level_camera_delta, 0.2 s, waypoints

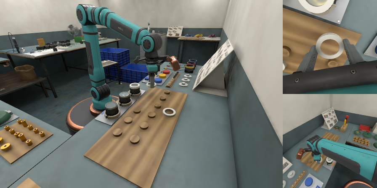R 52 325 701, 0 100 0, -8 0 100, 59. Camera 391, -1 49 87, 100 2 0

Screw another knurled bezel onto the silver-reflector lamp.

R459474471500434500492
